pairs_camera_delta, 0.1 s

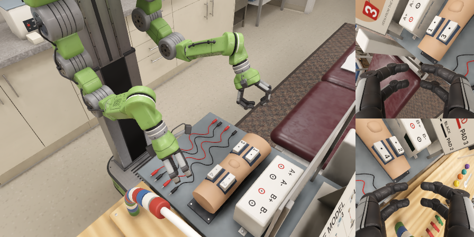R 18 170 714, 47 84 27, 12 24 -96, 22, tips 18 -19 130, 18 19 130, -18 19 130, -18 -19 130. L 306 -49 906, 46 85 26, -82 29 50, 21, tips 18 19 131, 18 -19 131, -18 -18 131, -18 18 131. Base. Camera 1566, -7 -71 -70

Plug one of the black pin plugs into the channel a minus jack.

R: position x=+2 y=+16 z=+16 rotation rx=+0.0 ry=+0.0 rz=-0.1 grip=-1 thumb thumb_x=+0 thumb_y=+0 thumb_z=+0 index index_x=+0 index_y=+0 index_z=+0 middle middle_x=+0 middle_y=+0 middle_z=+0 ring ring_x=+0 ring_y=+0 ring_z=+0 | L: position x=+1 y=+16 z=+17 rotation rx=+0.0 ry=+0.1 rz=+0.0 grip=+1 thumb thumb_x=+0 thumb_y=+1 thumb_z=+0 index index_x=+0 index_y=+0 index_z=+0 middle middle_x=+0 middle_y=+0 middle_z=+0 ring ring_x=+0 ring_y=+0 ring_z=+0 | base forward=+0 left=+0 turn_left=+0.0
